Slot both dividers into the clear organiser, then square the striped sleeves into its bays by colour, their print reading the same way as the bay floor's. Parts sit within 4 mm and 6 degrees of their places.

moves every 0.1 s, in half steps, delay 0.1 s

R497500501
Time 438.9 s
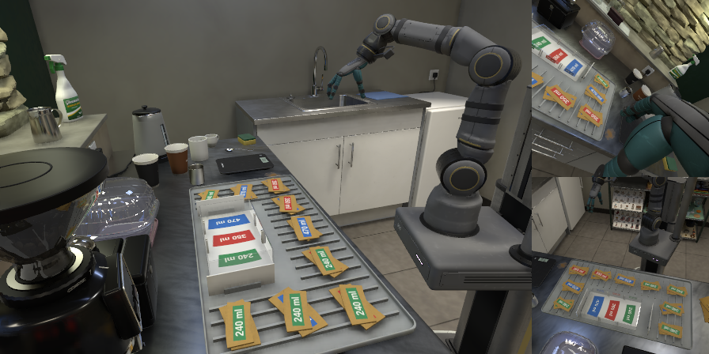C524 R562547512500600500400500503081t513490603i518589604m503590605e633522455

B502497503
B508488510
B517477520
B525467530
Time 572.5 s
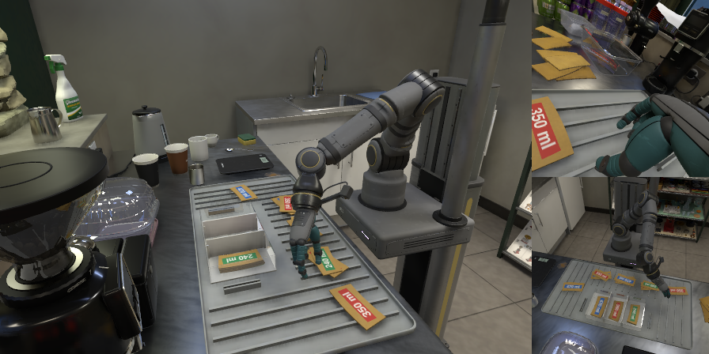C524 R523610386522595476436496423029t513511604i512567605m505536562e591535449

R583532455493554487500
R564524465494542490500
R547518474495532493500
R527510485
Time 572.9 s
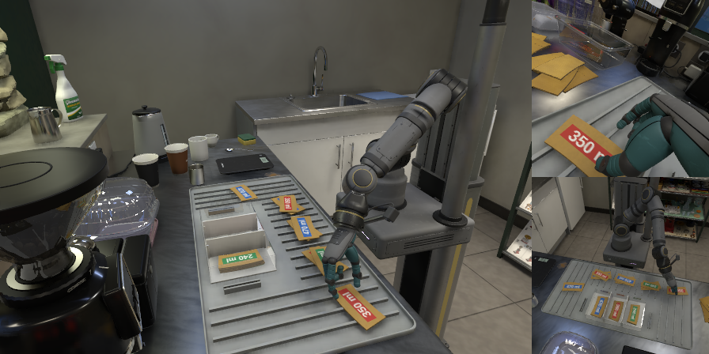C524 R537616377520592466414499449029t513511604i512567605m505536562e603536450

hold
R503500499500502500500
hold
hold
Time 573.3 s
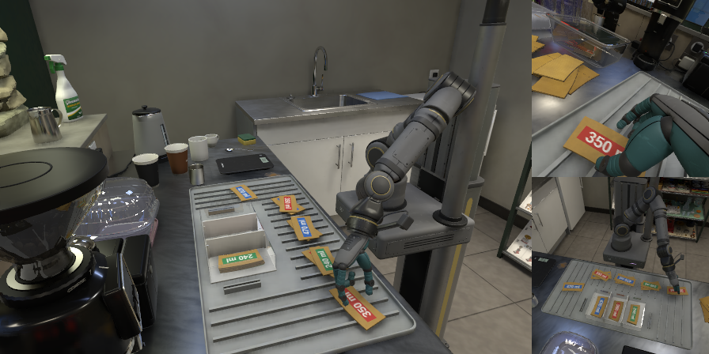C524 R541617375518591463410500456029t513511604i512567605m505536562e607537450

hold
R497510501501500498500
R496518500
R496522500
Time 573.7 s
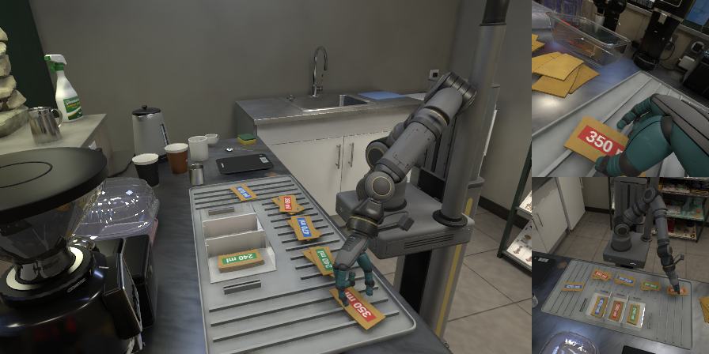C524 R541618375519591464410501456029t513511604i512567605m505536562e607537450

R497518501
hold
Rt500501500i500499500
R499504502498500499500t500506500i501495500
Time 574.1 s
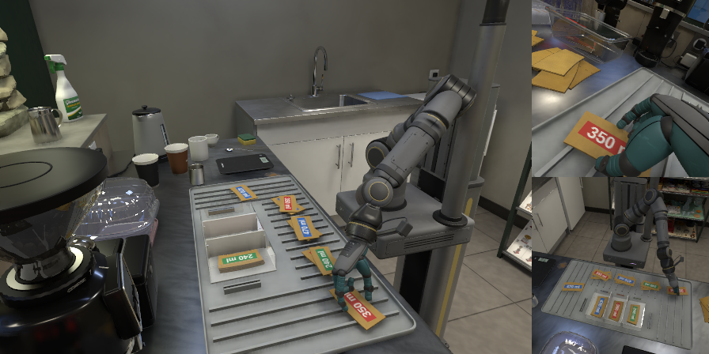C524 R541621375519591464410501456029t513511604i513568605m505536562e606538448

R496502503495500497500t500510499i501491499m500500497
R498502503493500496500t500511499i501490499
R499504502493500496500t500510499i500491499e487494502
R499504502493500496500m500500497
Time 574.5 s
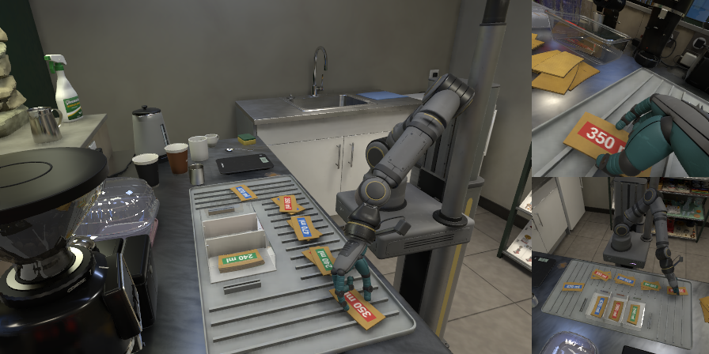C524 R541621375520590461410501456025t514513605i514565605m505537560e606538448

R499504502492500493500
R499504502492500493500m500500497
R499504502493500496500
R499500502495498497500m500500497
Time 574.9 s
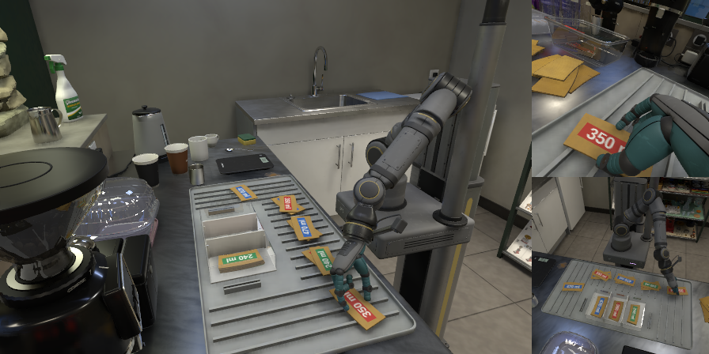C524 R541621375522588457410501456025t513513605i513565605m505537557e604537448

R499494502
R499484502
R497476501t500508499i501492499m500501498
R497478501t500505499i501495499m500501499
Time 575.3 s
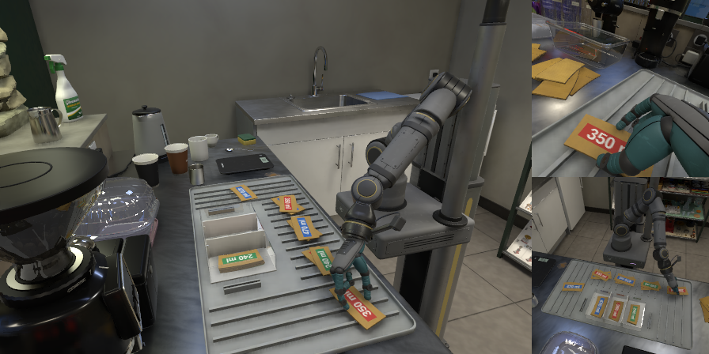C524 R541619375523587456411501455025t513514605i513565605m505537554e604537449

Rt500504499i500496499m500500501
Rm500500502
Rm500500503
Rm500500502
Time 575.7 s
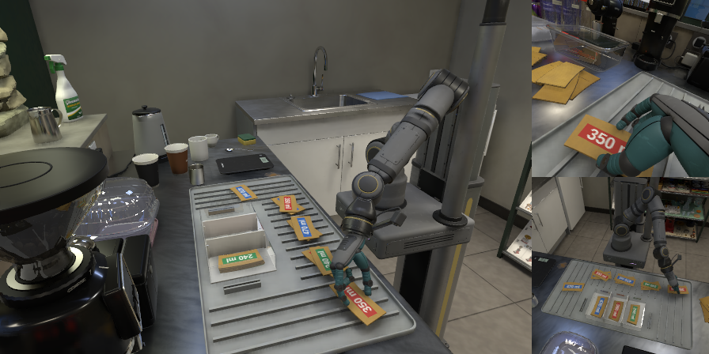C524 R541617374523587456411501455026t513513604i513565605m505537555e603535450

hold
R492494509502496501500
R477484521503486504500
R456472537503474506500
R437460551504462509500e453482515
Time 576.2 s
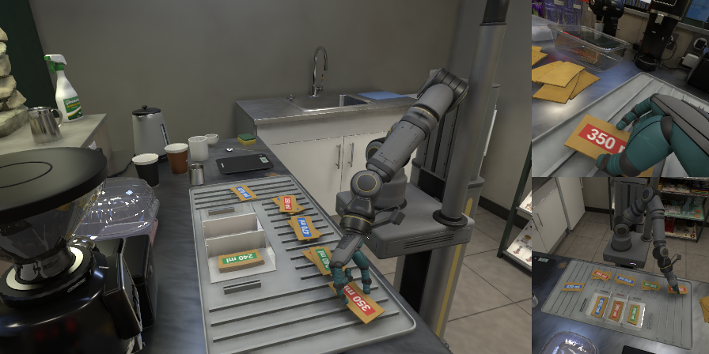C524 R540617376524587457412501453026t513513604i513565605m505537556e603535451

R422450564505452512500
R409442575506444515500
R402442585506438515500
R396450591507436516500
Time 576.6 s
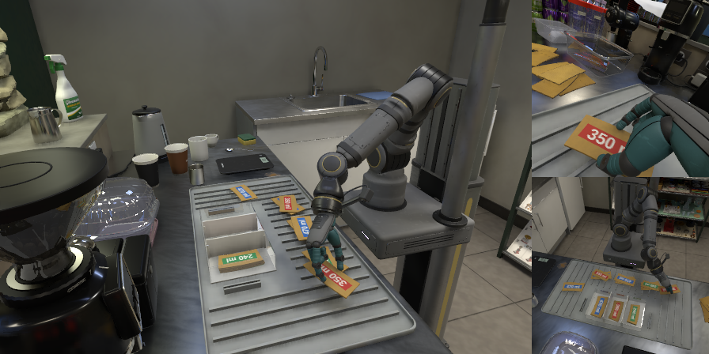C524 R528609385528590466427497432026t513513604i513565605m505537556e594532453

R392462593507436516500t500506500i501495500
R391476595507436516500i501494500m500500499
R391486595506436515500t500508499i501493499
R390494597506436515500t500508499i500492499m500500498
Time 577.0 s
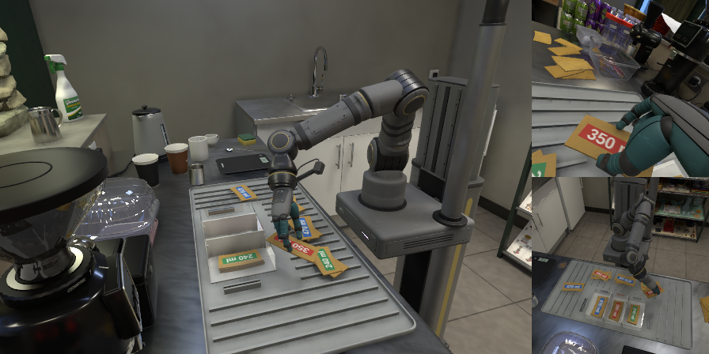C524 R510602401529594481458495409025t513514605i513565605m505537556e578536450

R391498595506438515500t500509499i500491499m500500498
R394500594506440515500
R403500587506444515500m500501498
R415500578507450513500
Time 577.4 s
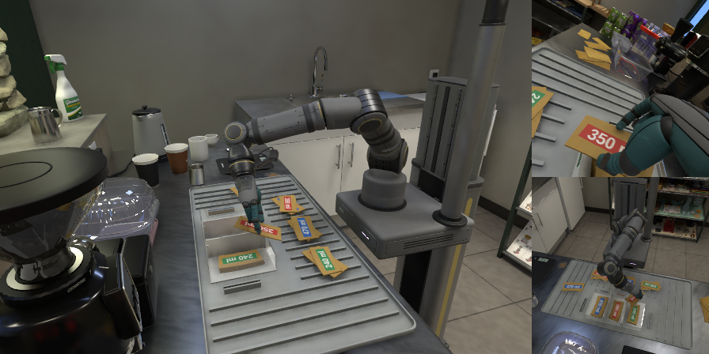C524 R491601417524597495495496400025t513514605i512565605m505537554e556547450

R431500565504460509500
R447500548502468508500
R465500533502480505500
hold
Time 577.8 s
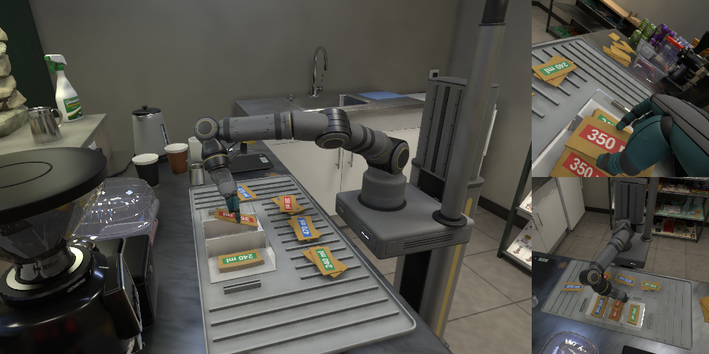C524 R478601430519598504521500402025t513514605i512565606m505538552e539559459

R493498508501496503500t500508499i501493499
Rt500505499i501496499m500500501
Rt500504499m500499502
Rm500499503
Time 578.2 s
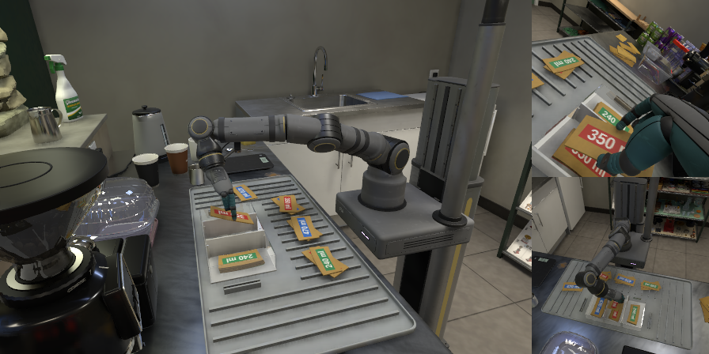C524 R476601432516598506526501404026t513514605i513565605m505538553e536561461

R502504501i500496500m500499503
R504524500498502499500
R508546502
R506564501
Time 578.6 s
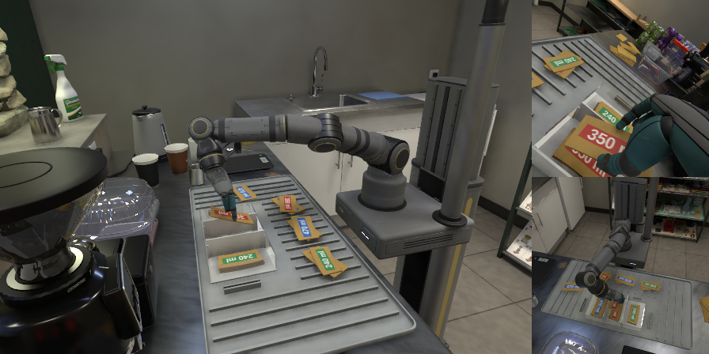C524 R476602432516599505526501403025t513514604i513565605m505537556e537561461

R503572502500502500500
R497568501
R496556500
R494538499
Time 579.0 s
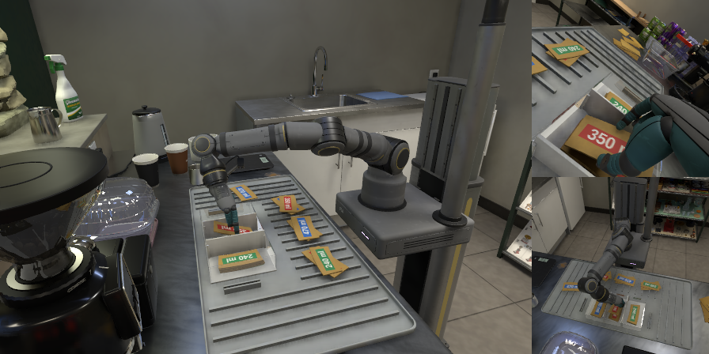C524 R477614432517598504525500403025t513514604i513565605m505537556e537563457

R497522501
hold
R499504502m500500501
R500500500499500502500t500502500i500498500m500500502
